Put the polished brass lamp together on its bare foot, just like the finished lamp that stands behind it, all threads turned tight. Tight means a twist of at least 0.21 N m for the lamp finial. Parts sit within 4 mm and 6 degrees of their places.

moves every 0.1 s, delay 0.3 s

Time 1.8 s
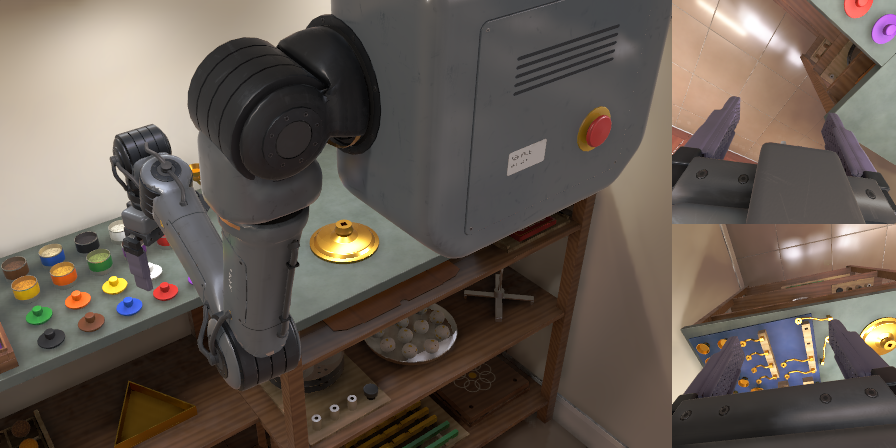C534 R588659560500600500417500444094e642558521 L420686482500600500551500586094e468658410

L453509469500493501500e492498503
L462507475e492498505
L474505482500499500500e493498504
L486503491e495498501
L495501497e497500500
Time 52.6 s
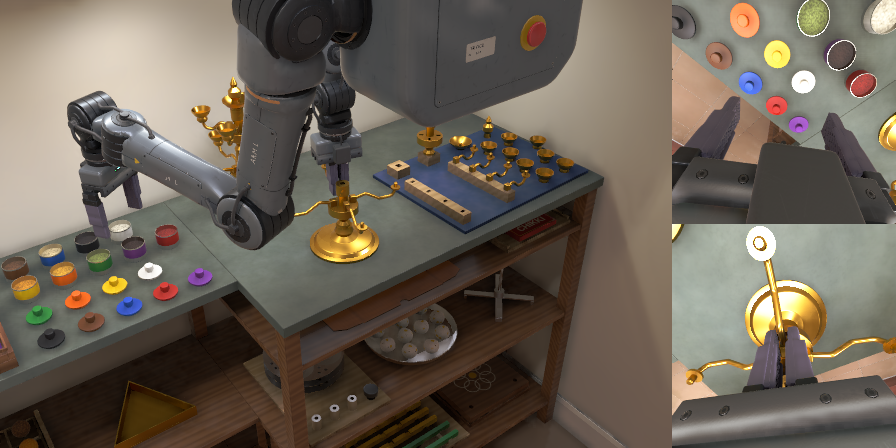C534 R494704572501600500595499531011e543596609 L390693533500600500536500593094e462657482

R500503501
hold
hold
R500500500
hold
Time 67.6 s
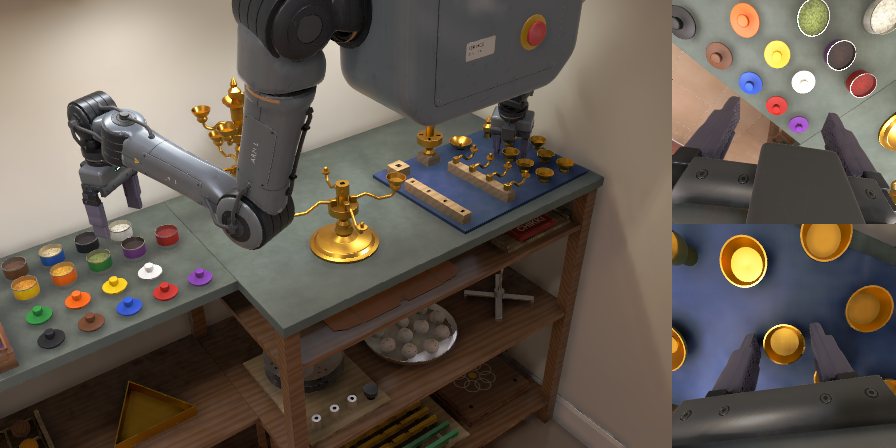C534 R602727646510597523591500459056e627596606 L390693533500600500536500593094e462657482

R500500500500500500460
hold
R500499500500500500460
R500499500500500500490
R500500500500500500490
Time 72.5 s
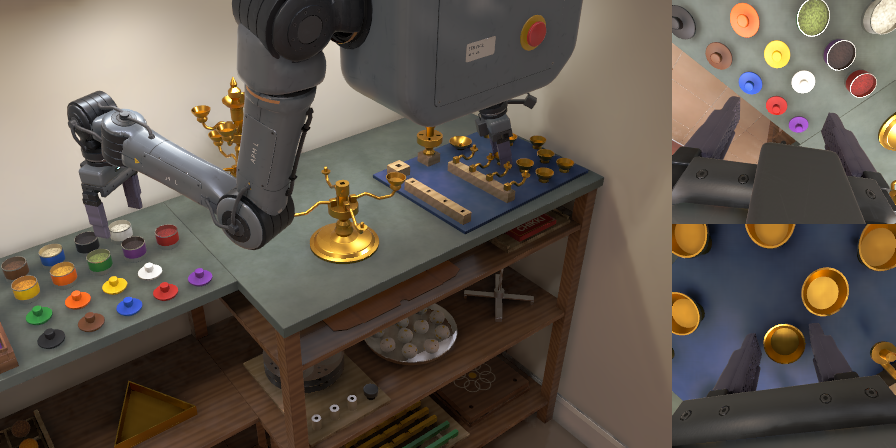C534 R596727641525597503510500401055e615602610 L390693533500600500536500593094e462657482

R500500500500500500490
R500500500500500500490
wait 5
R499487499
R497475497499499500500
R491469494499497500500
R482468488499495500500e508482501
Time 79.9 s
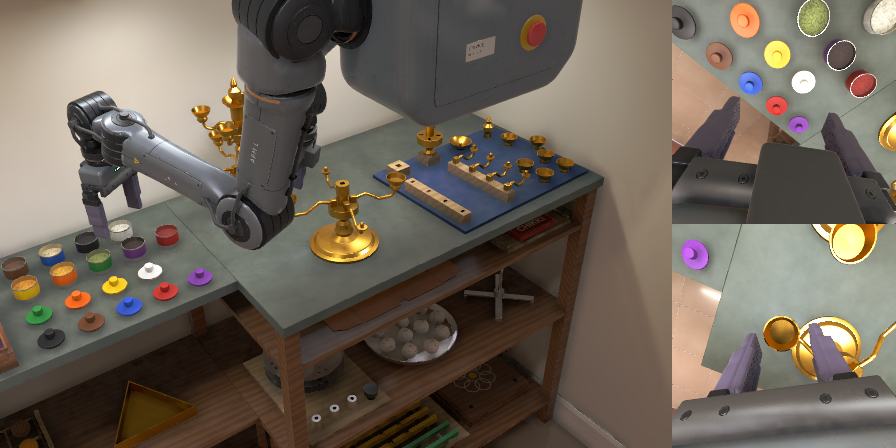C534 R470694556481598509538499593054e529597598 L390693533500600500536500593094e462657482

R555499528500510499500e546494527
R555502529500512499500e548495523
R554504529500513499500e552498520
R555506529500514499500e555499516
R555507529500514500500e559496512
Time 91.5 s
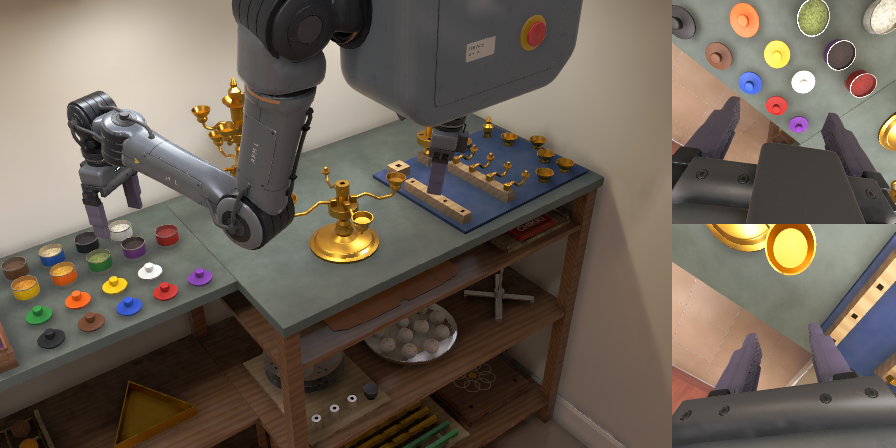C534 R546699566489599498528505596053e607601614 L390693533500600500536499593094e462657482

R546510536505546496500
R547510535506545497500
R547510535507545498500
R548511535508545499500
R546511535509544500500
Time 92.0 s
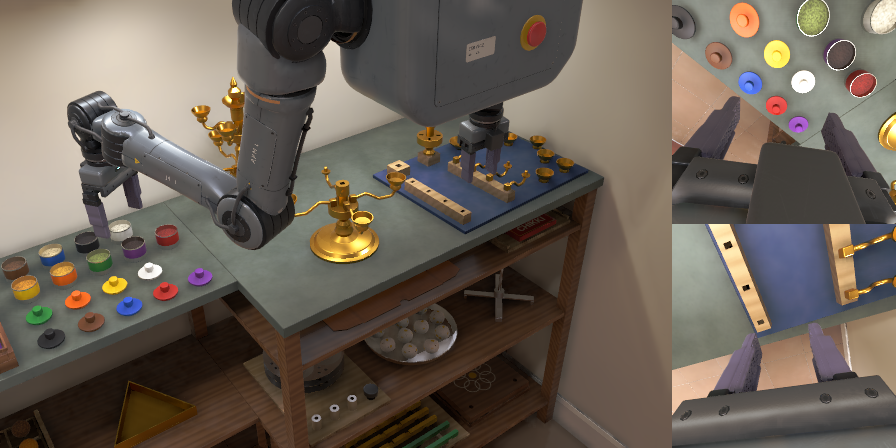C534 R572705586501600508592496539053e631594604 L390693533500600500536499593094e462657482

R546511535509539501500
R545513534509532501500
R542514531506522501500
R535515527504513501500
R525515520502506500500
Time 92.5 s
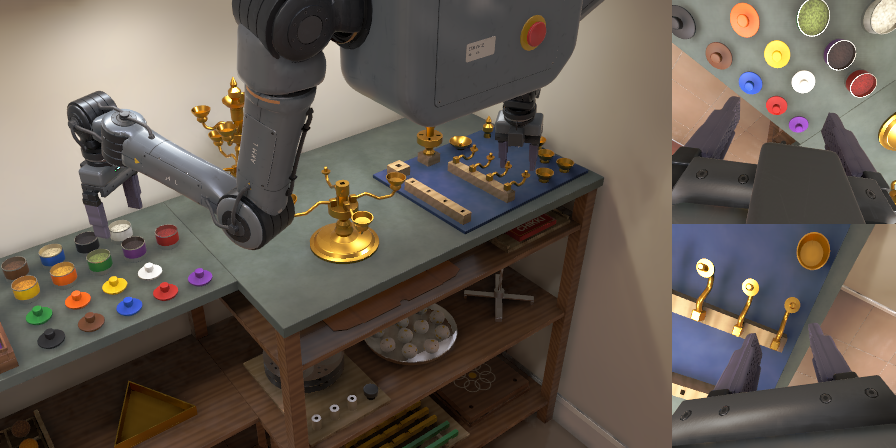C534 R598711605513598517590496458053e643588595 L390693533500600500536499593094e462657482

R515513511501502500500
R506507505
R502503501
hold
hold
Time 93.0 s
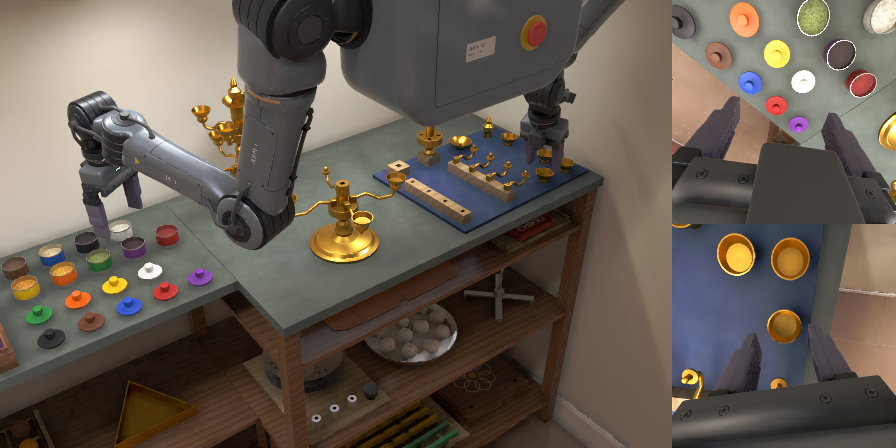C534 R615719618516597520577500437053e645588593 L390693533500600500536500593094e462657482

R501508502
R502517503499500500500e490508509
R502518503e488509510
R501513504
R502507501
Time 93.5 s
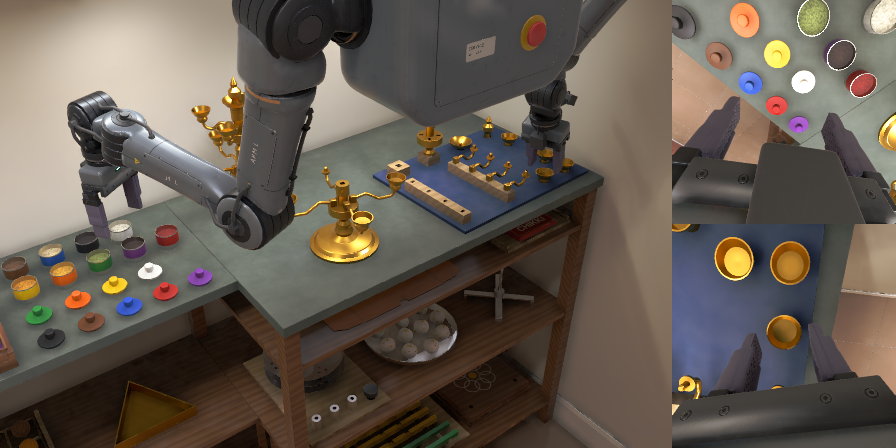C534 R616721619516596521578500437053e644589593 L390693533500600500536500593094e462657482

hold
R500500500
R500500500500500500460
R500500500500500500460
R500500500500500500460
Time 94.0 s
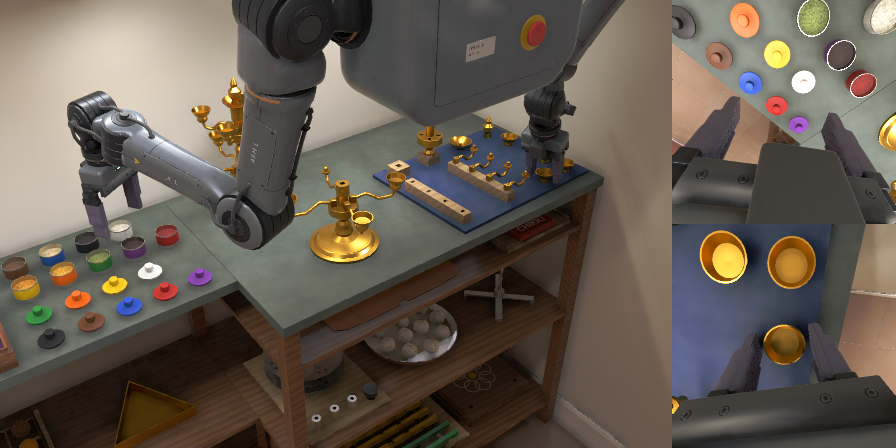C534 R617727620516597520578500437053e641592596 L390693533500600500536500593094e462657482

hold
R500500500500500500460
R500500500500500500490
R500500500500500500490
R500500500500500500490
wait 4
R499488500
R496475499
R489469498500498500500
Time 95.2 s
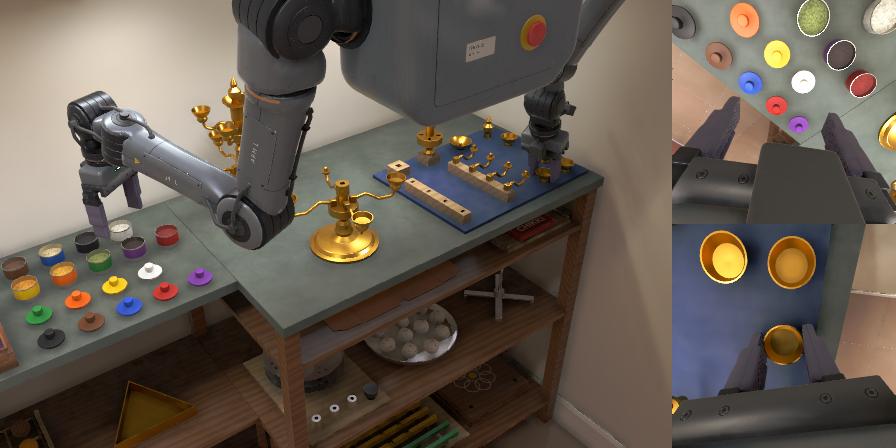C534 R617727620516597520578500437041e641592596 L390693533500600500536500593094e462657482

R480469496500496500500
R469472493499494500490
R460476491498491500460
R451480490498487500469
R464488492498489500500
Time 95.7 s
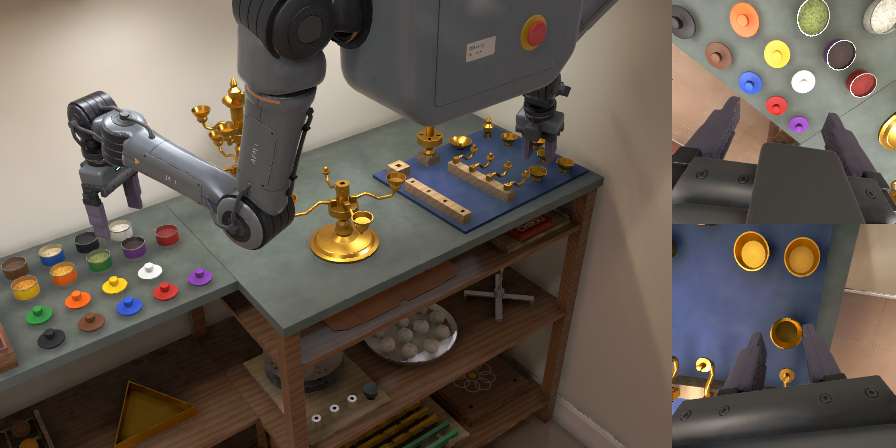C534 R610713618515597520580500440038e645586593 L390693533500600500536499593094e462657482

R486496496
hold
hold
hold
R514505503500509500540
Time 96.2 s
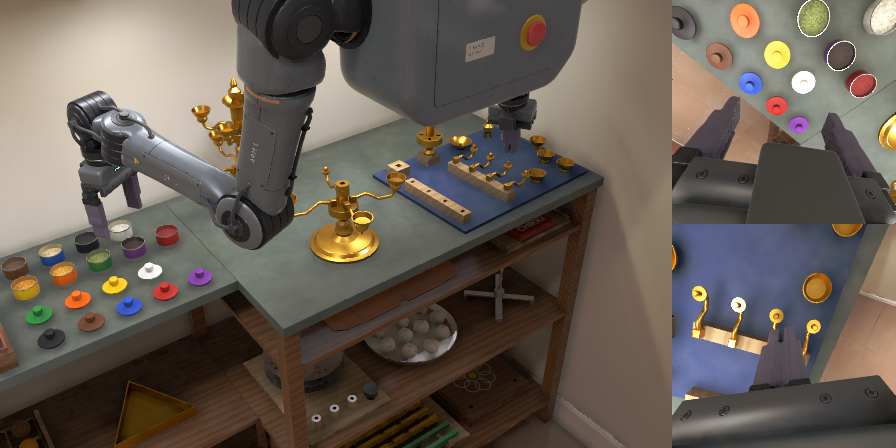C534 R594706614512597520588498453000e642587596 L390693533500600500536500593094e462657482

R528512505501519500540
R535519506502527500540
R534525506502531499540
R522525505502522499539
R510520503501509500500
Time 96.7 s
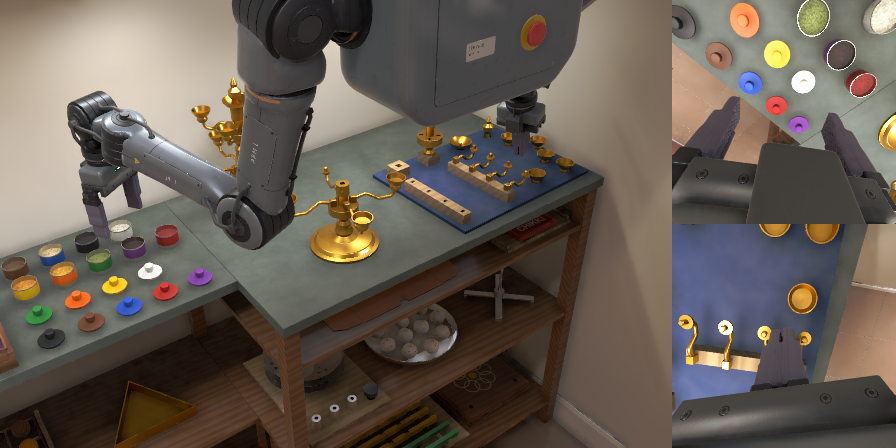C534 R602709616516597518578499437009e643587595 L390693533500600500536499593094e462657482

R504511500
hold
hold
hold
R502509502
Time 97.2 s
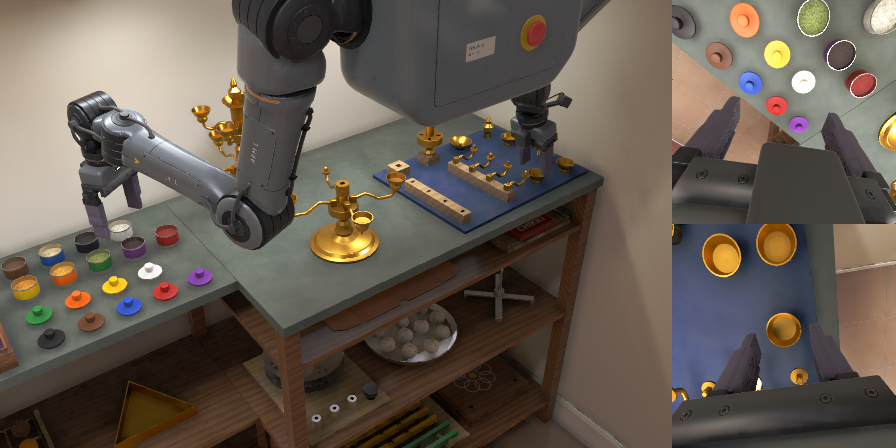C534 R610719617521597515558500419055e640591597 L390693533500600500536500593094e462657482

R504517504
R504518503
R503514502
R502508501
hold
hold
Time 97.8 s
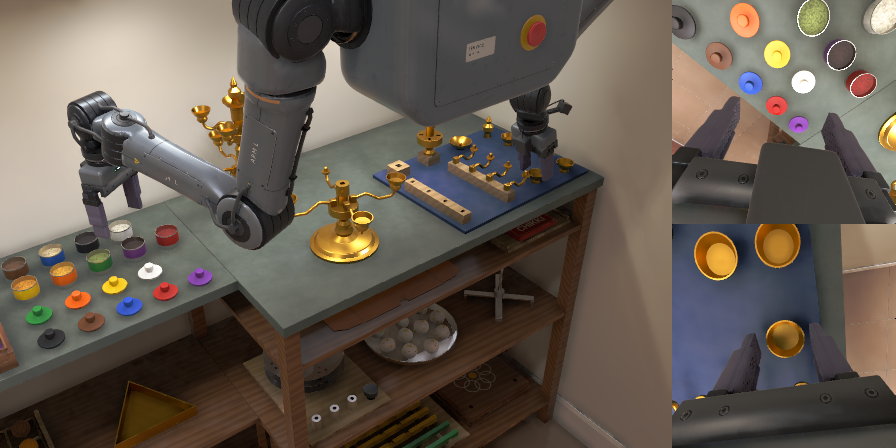C534 R611725619521597515559500419055e638594598 L390693533500600500536500593094e462657482

R500500500501500500460
R500500500501500500460
R500500500500500500460
hold
R500500500500500500460
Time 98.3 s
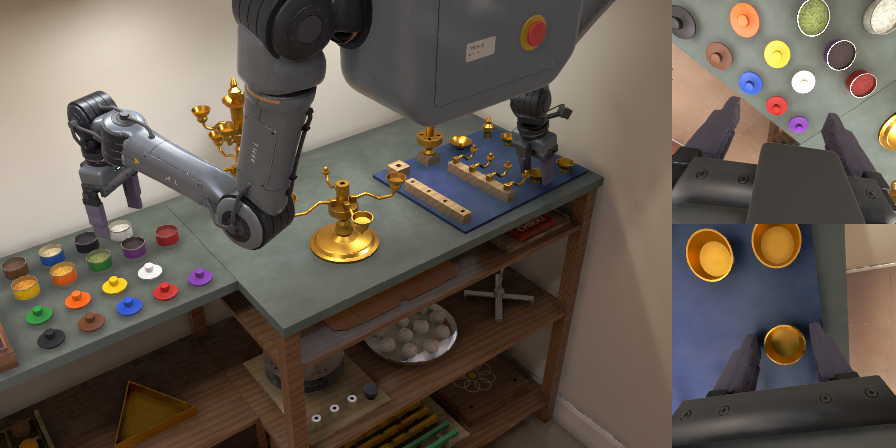C534 R612727619521597515559500419055e637595598 L390693533500600500536500593094e462657482

R500500500500500500490
R500500500500500500490
R500500500500500500490
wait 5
R499487499
R495473499
R487467498499498500500
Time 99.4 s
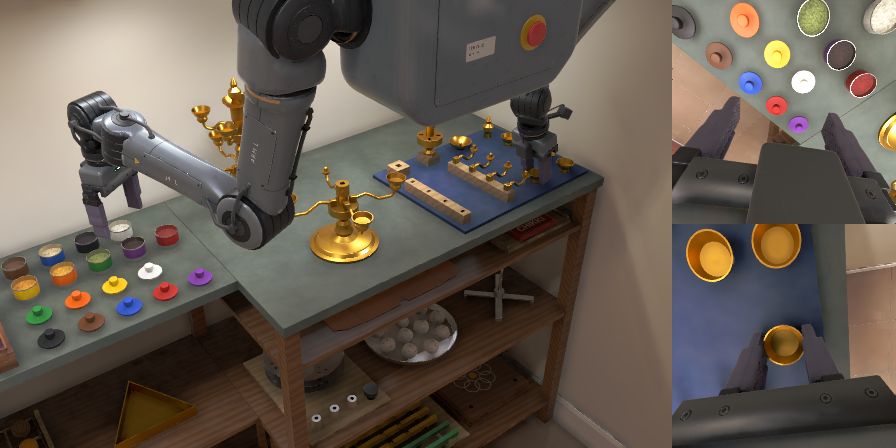C534 R612727619521597516559500419040e637595598 L390693533500600500536500593094e462657482

R477468495499495500500
R465471492498491500500
R456474490498486500500e488499511
R448479489497482501500e480504516
R443484488497479501500e474508520
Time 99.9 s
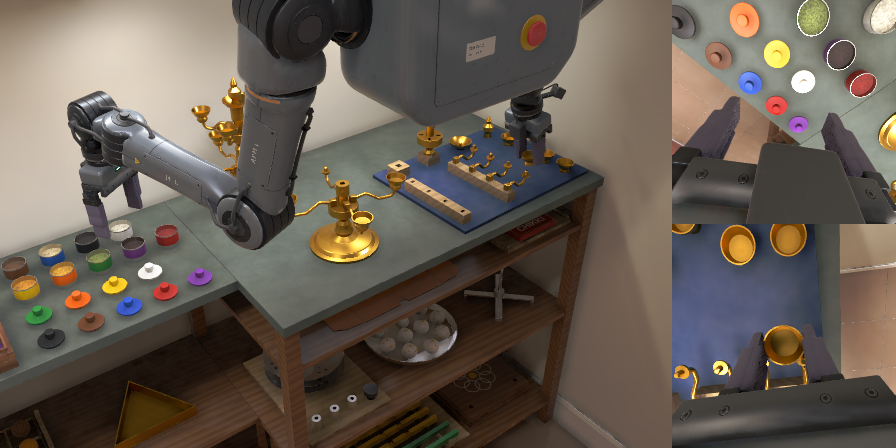C534 R604712617520597516563500422040e641590596 L390693533500600500536499593094e462657482

R441487487497477501500e468510522
R441489486498476501500e464512521
R441491486498476501500e459511521
R440492487498477502500e455510519
R440491487499477502500e454509517
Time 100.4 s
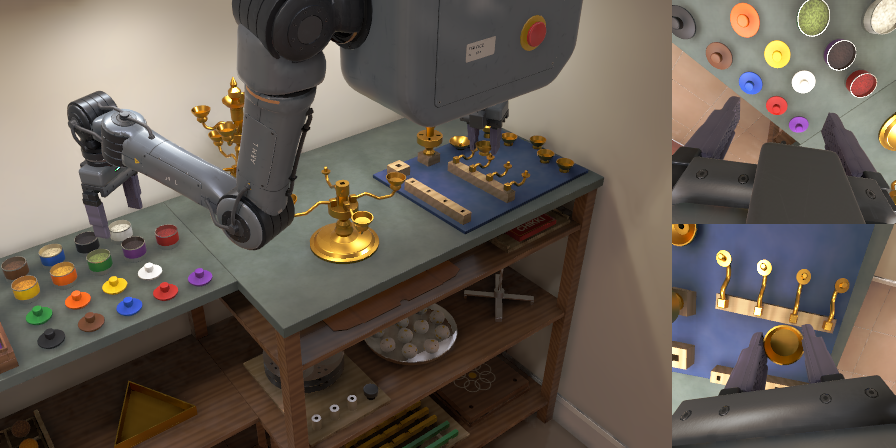C534 R574702611512598517587498451040e630592605 L390693533500600500536500593094e462657482

R440491486500476501500e450509515
R440491486500476501500e447506512
R440491487500477501500
R441491487501477501500
R441491486501477501500
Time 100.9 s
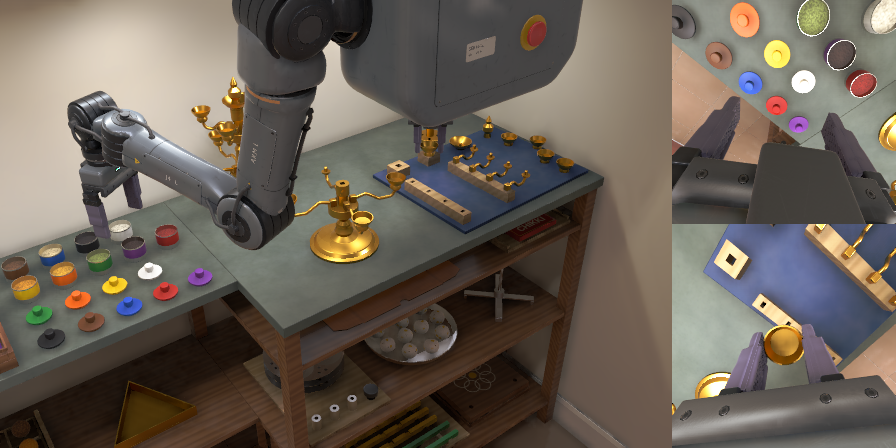C534 R541698603502598518600499495040e605598615 L390693533500600500536500593094e462657482

R440492486501479501500e444491501
R441493487502482501500e441487497
R444495488502487501500e447494492
R450499487501492501500e454501488
R464504491
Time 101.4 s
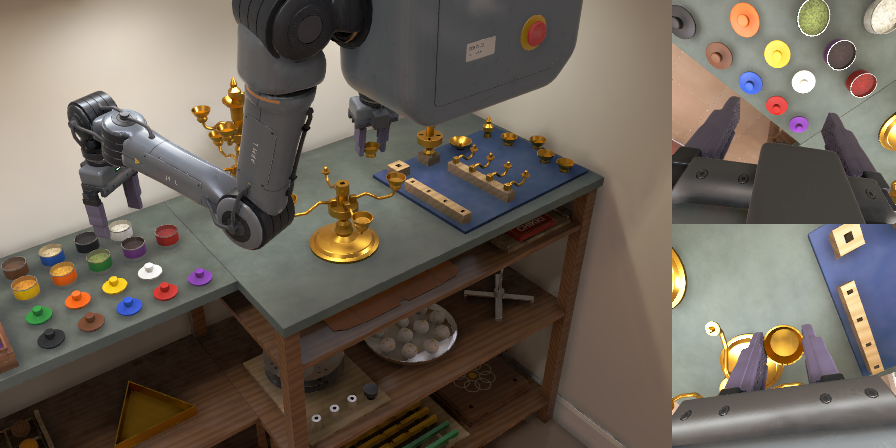C534 R508693596492598519593500537040e575598618 L390693533500600500536500593094e462657482

R478508495500499500500
R491506497
hold
R500500501
hold
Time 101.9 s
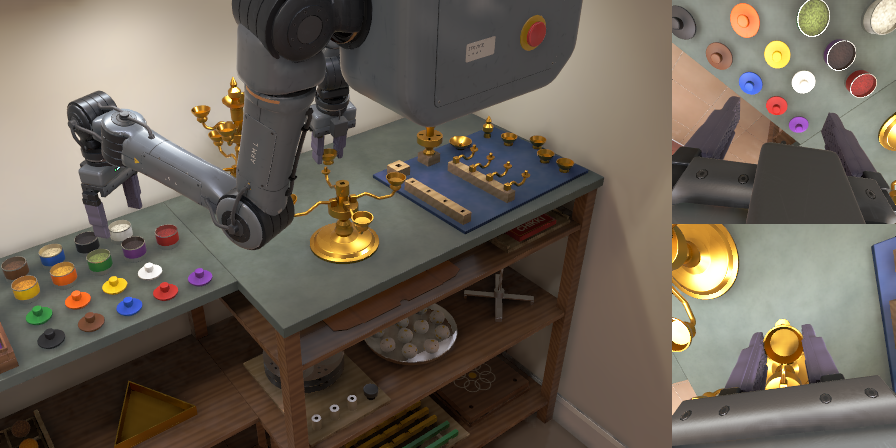C534 R488695591490598519589500546040e553598613 L390693533500600500536500593094e462657482

hold
R500501501
R499503503
R499503504500500501500
R499502503
R499503503
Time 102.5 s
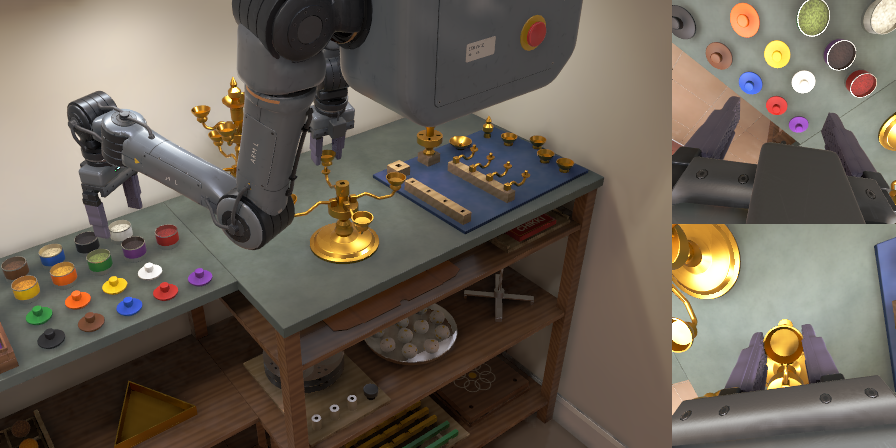C534 R488695591490598519589500546040e553598612 L390693533500600500536500593094e462657482

R498503503
R499503502
R500503502
R500503501
R499503500
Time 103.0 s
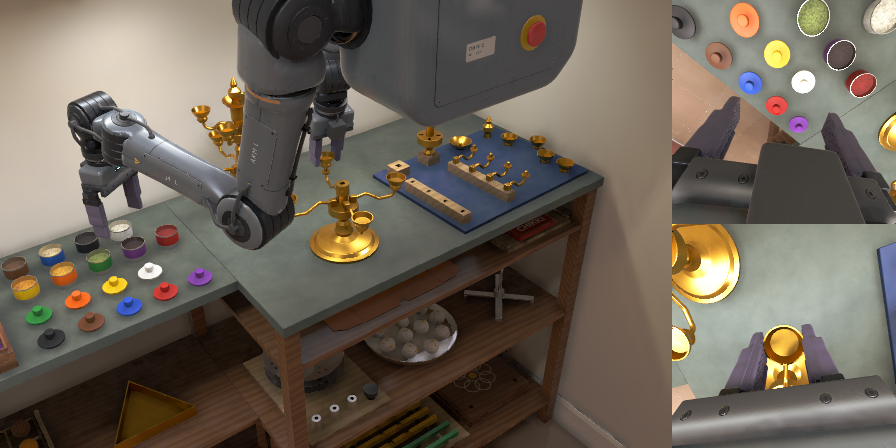C534 R487697593489598519589501546040e553599613 L390693533500600500536500593094e462657482

R499503499
R500503500
R501503500
R500504500
R500505500
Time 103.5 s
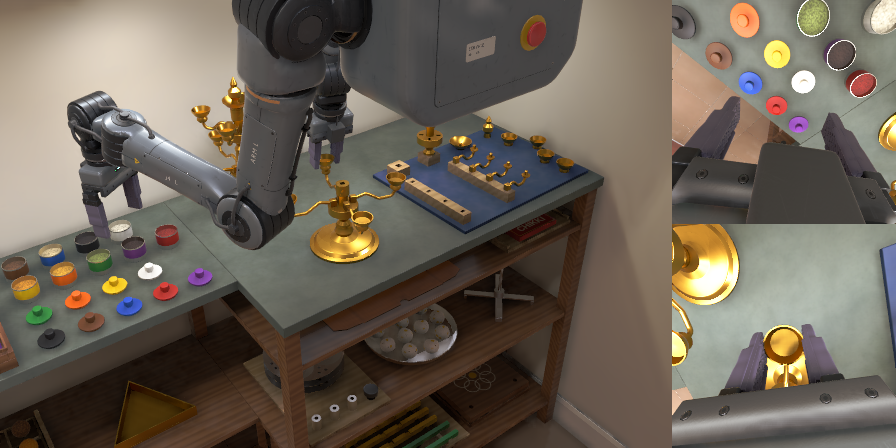C534 R487699593489598519589501546040e553600612 L390693533500600500536500593094e462657482

R500504500
R500502500
hold
hold
R500501499499500500513
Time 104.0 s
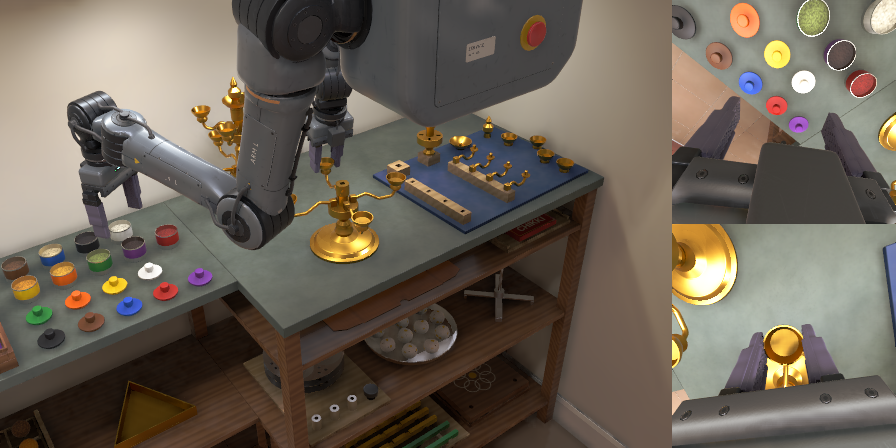C534 R487701593489598519589501546040e553601612 L390693533500600500536500593094e462657482

hold
R501501500500500500500
hold
R500500500
hold
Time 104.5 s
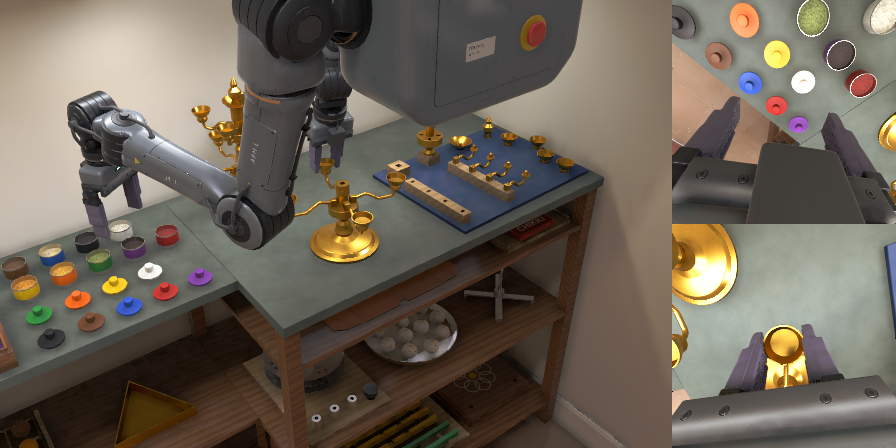C534 R487701593489598518589501546040e553601612 L390693533500600500536500593094e462657482

R500494499
R502485497
R507479501
R514480508500502500500
R525483519498508501493
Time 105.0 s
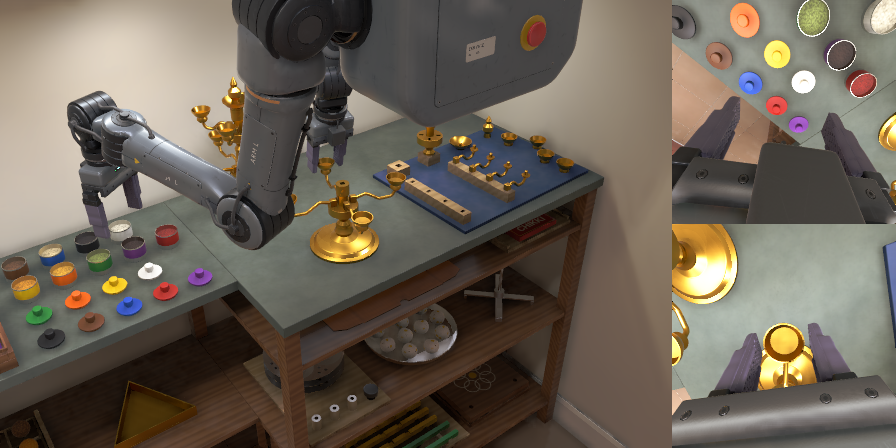C534 R487699593489598519589501547053e553601612 L390693533500600500536500593094e462657482

R536487529495517501500
R542490536494525502500
R543493538493531502500
R543495538493535502500e548493504
R543496538493536501500e545493501
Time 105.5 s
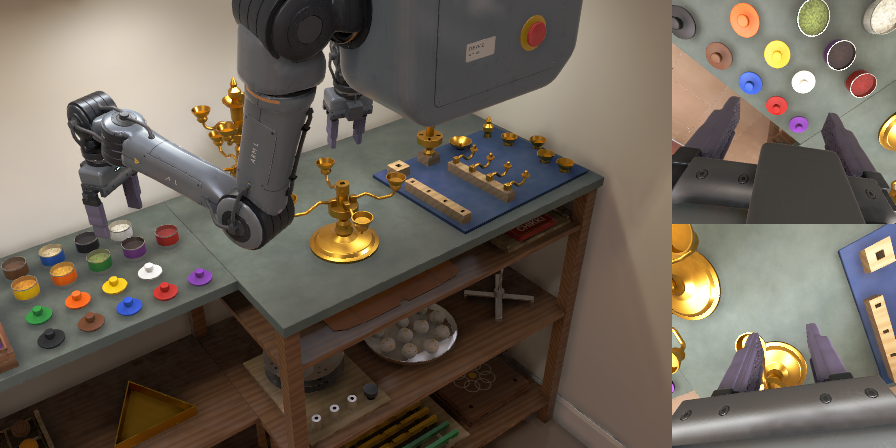C534 R500690602490598516596504529045e566595617 L390693533500600500536499593094e462657482

R543497539493536501500e542494498
R544498539493536500500e536493497
R543498539494535499500e531494496
R543498539495534498500
R542500537496530498500
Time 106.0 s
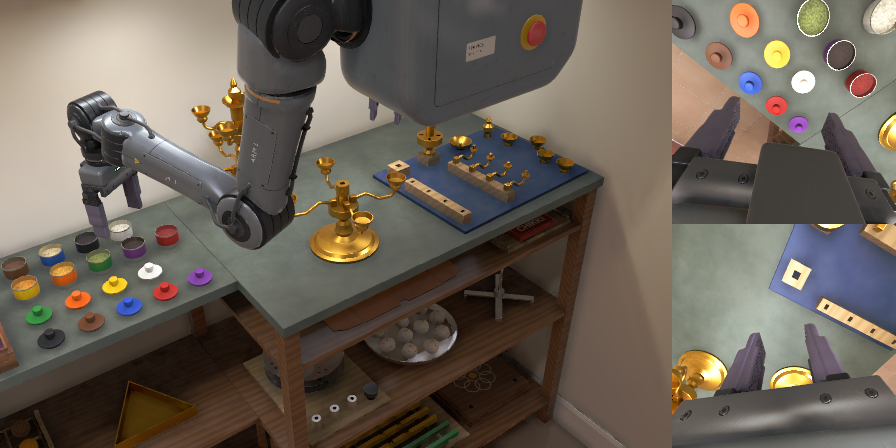C534 R524687624495600507592507463046e593592619 L390693533500600500536499593094e462657482

R539504535497522499500
R531507528498512499500
R520509518499505499500
R510508510
R504505504
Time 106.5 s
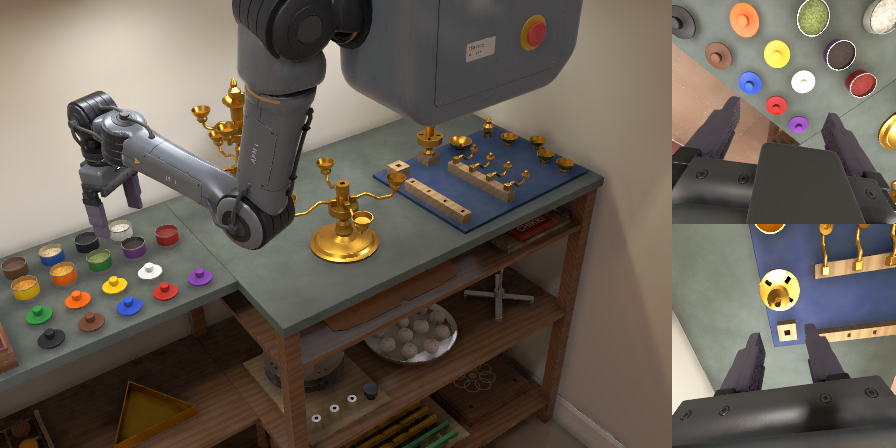C534 R547688644500600500560500420046e607590616 L390693533500600500536499593094e462657482

hold
hold
hold
R499510500
R499520499501500500500
R500526498
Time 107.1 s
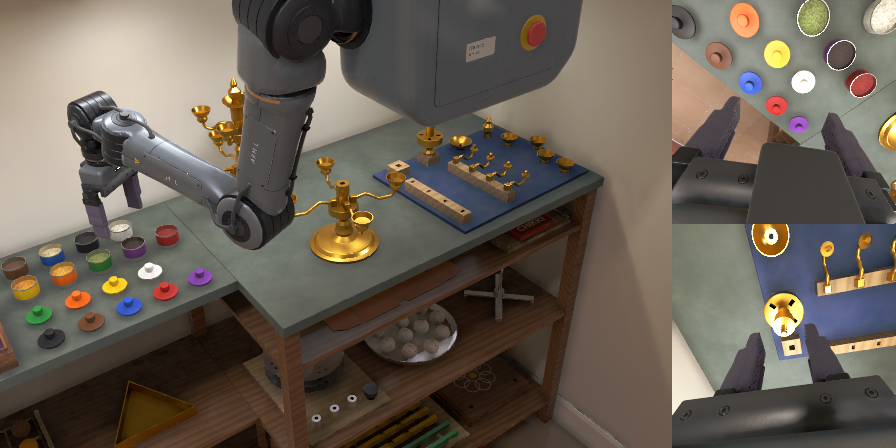C534 R551691647500600499559499419046e609591616 L390693533500600500536500593094e462657482

R500527500
R500523501
R500517500
R501509500
hold
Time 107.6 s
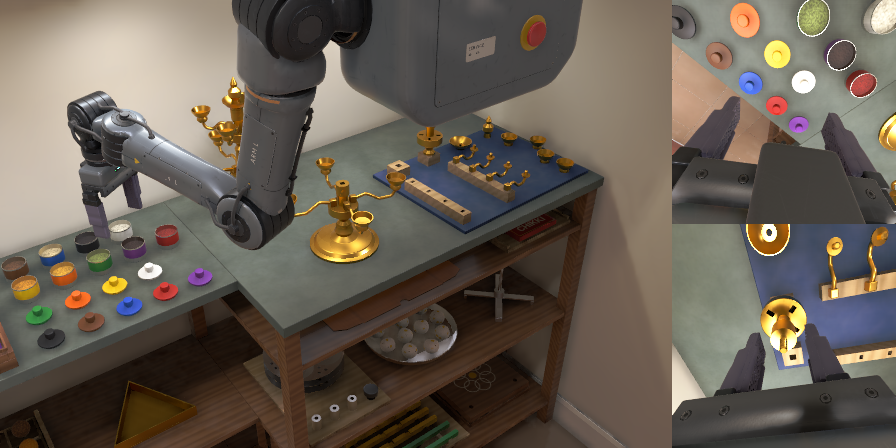C534 R551701647500600500559500419046e606596616 L390693533500600500536500593094e462657482

hold
R499499500500499501460
R499500500500499501460
R500500500500500500460
hold
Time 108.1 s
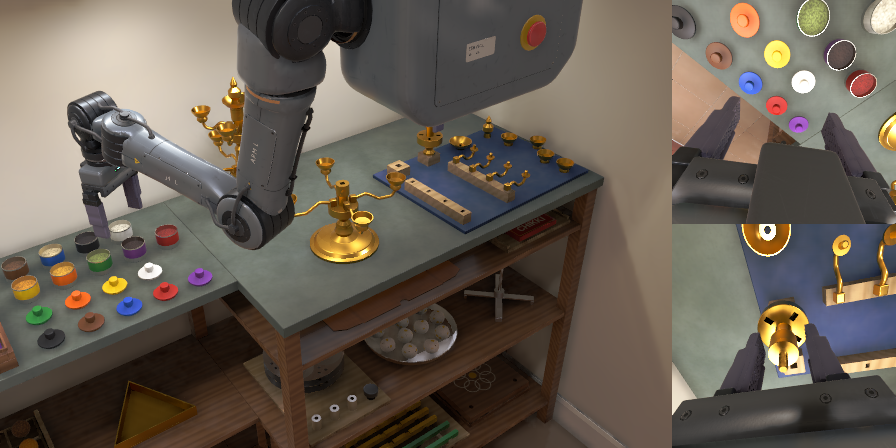C534 R551706647500600500559500419046e605598615 L390693533500600500536500593094e462657482

R500500500500500500467
hold
hold
hold
hold
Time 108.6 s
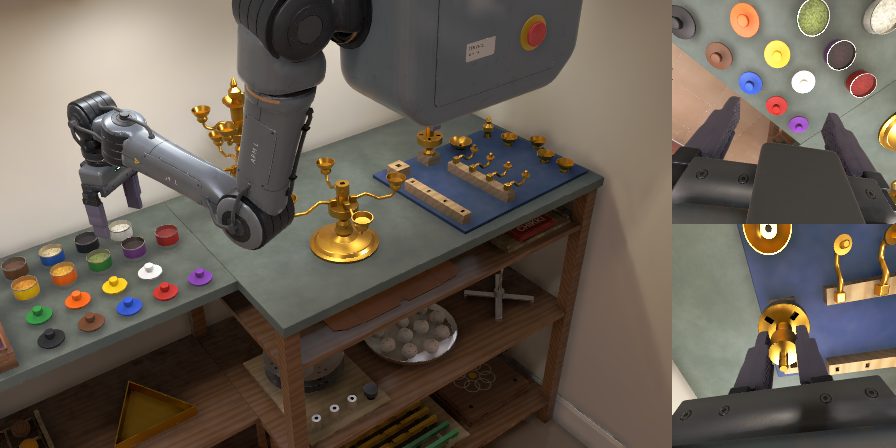C534 R551706647500600500559500419028e605598615 L390693533500600500536500593094e462657482

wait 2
R500485500e505490501
R499471499e508484502
R495466493e509484501
R488468482500498500500
R480471469500492500500
R475474460500487500500
R472478456500482500500
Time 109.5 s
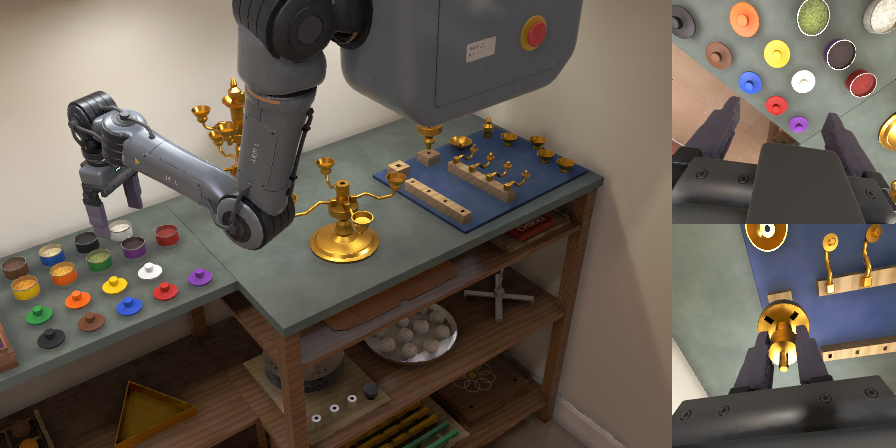C534 R549695644500600500559500420028e608593616 L390693533500600500536499593094e462657482

R471479454500478500500e482489507
R472480454500476500500e475482509
R473481455499476500500e471482508
R472482454499476500500e466478508
R471482454500476500500e460477507
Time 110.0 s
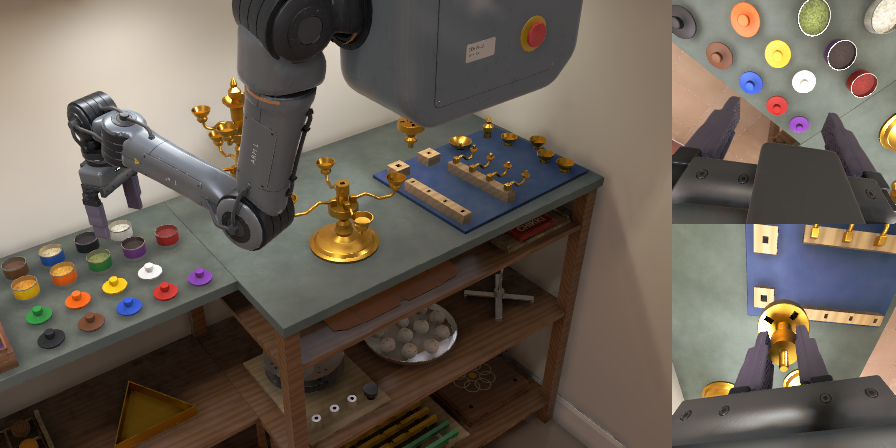C534 R535683621500600501582501442028e604589617 L390693533500600500536500593094e462657482

R473482454500476499500e455478504
R473481454500476500500e453482502
R471481454500477500500e450476497
R472482454499477500500e447475492
R472483454499478500500
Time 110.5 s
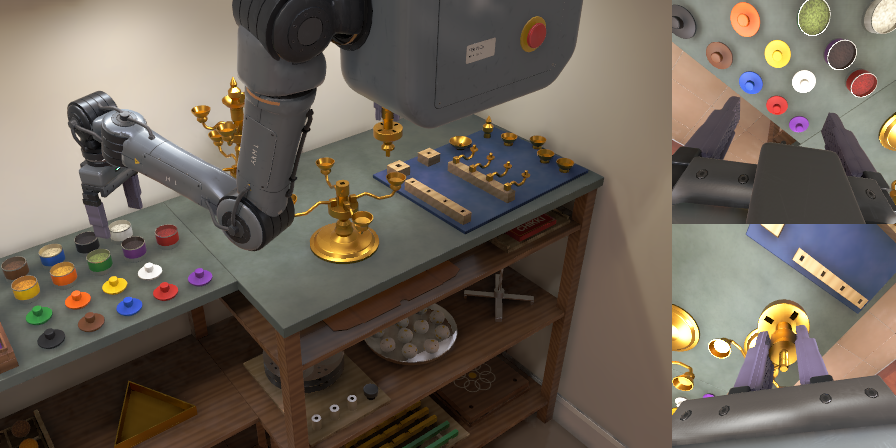C534 R520674596501600501599500485028e584578621 L390693533500600500536500593094e462658482

R472484454500480500500e449485485
R474488455500485500500e449483480
R476491461500491500500e456487480
R482498473e469498484
R489503483e481504490
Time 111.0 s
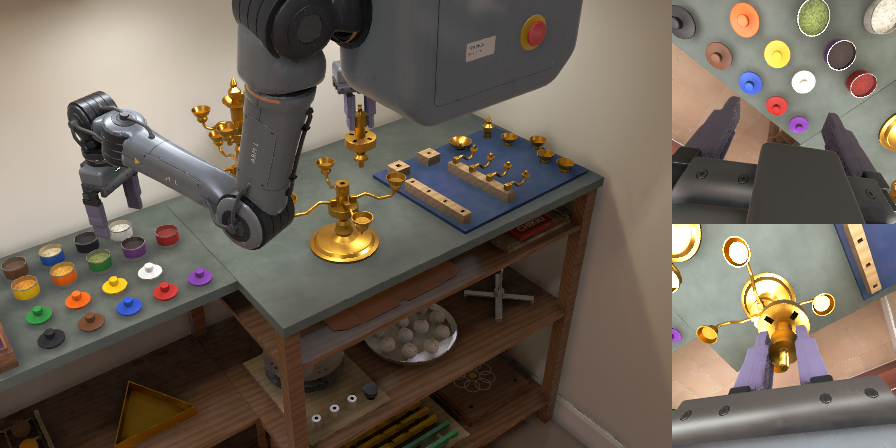C534 R504666570501600500597499525028e555568616 L390693533500600500536500593094e462657482

R496502492e492503496
Re498500498
hold
hold
hold
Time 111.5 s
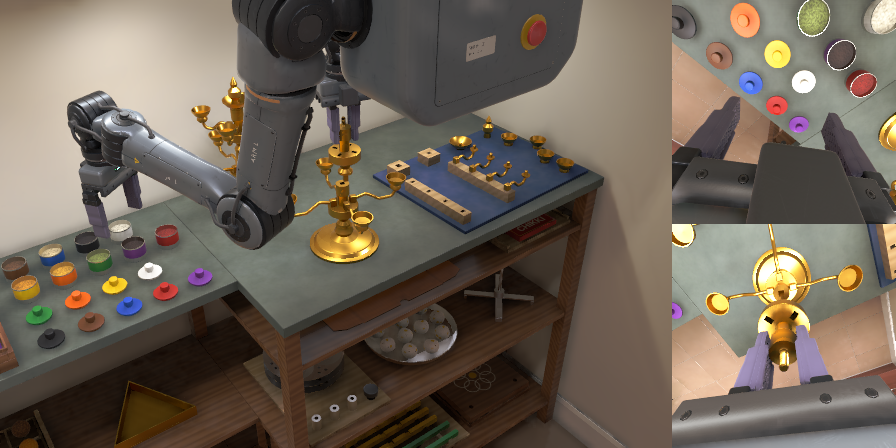C534 R498667559501600500595499530028e540567609 L390693533500600500536500593094e462657482

hold
R500498501
hold
hold
R499497501
hold
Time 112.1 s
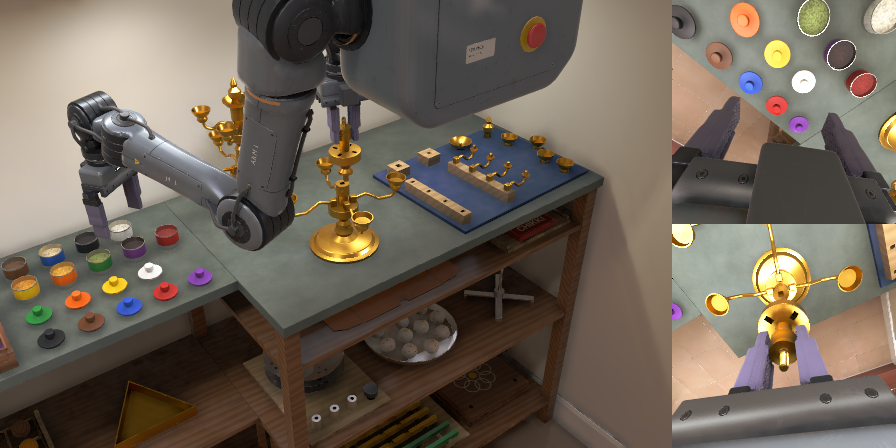C534 R498667559501600500595499530028e540567609 L390693533500600500536500593094e462658482

hold
R500498501
R499499503
R499500504
R499500505500499501500
R498500505
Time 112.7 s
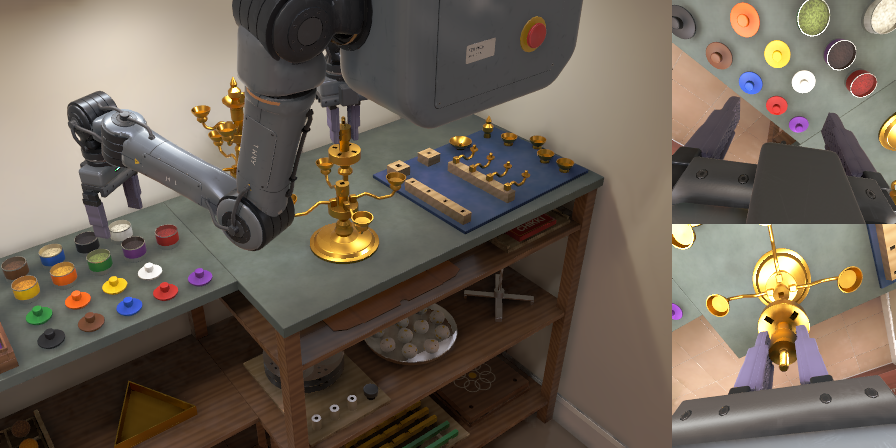C534 R498667559501600500595499530028e540567609 L390693533500600500536500593094e462658482

R498500505
R498501504
R499501504
R499500504500500501500
R499500505
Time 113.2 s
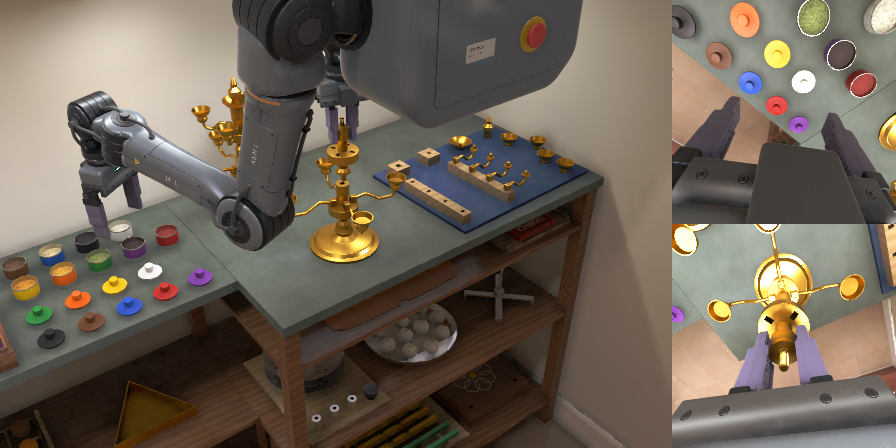C534 R497669562500600500595500531028e541568610 L390693533500600500536500593094e462658482

R499501504
R499501503
R499501502
R499500502
R499500501
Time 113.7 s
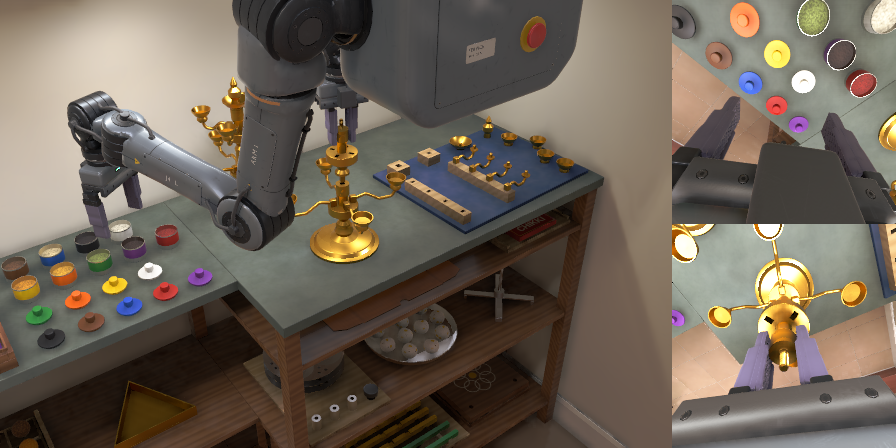C534 R496671564499600500595501531028e543569611 L390693533500600500536500593094e462658482

R499500500
R500501500
R500502500
R500502500
R499502500
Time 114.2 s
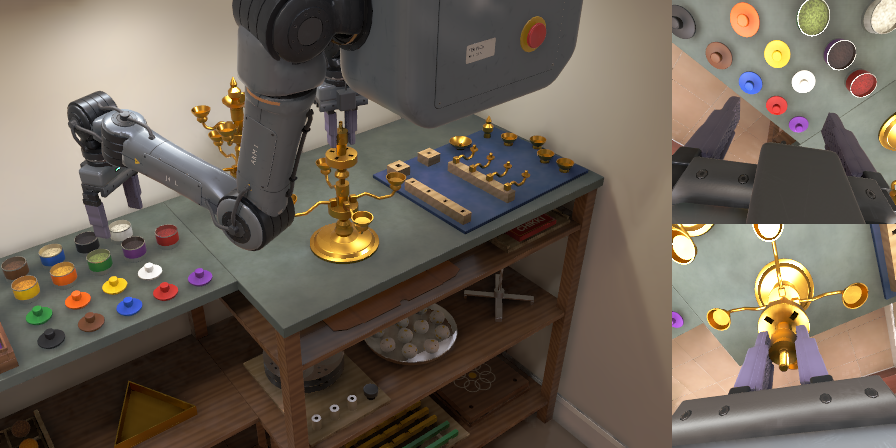C534 R496672564499600500595501531028e542570611 L390693533500600500536500593094e462658482

R499502500
R500502500
R500502501
R499502501
R499501500
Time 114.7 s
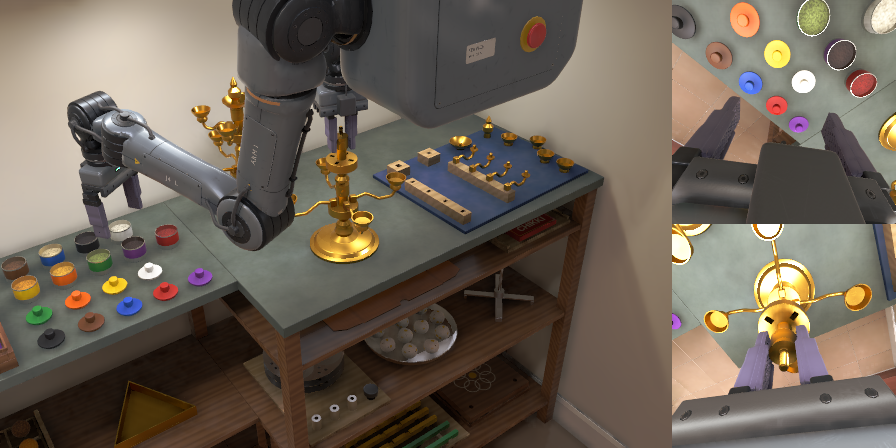C534 R496675564499600500595501531028e542572611 L390693533500600500536500593094e462658482

R499501500e498497499
R499501500
hold
R500500500500500501500
hold
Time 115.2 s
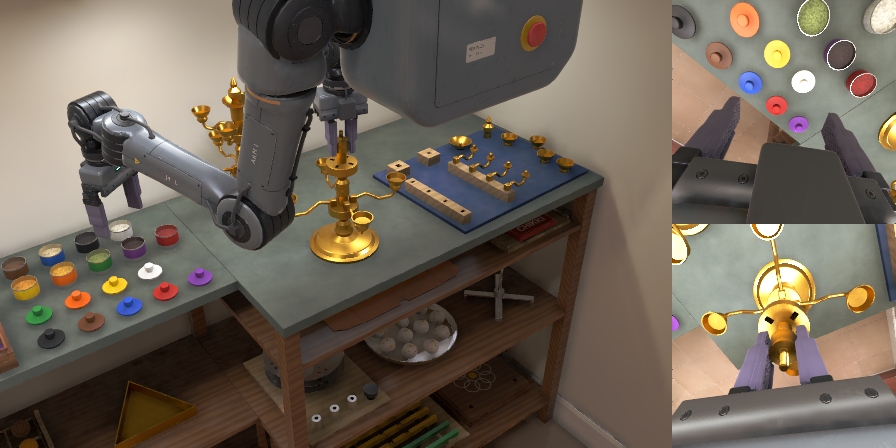C534 R496677564499600500595500531028e541572611 L390693533500600500536500593094e462657482

hold
R500497500500500500500
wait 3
R499500500500500500513
hold
hold
R500500500
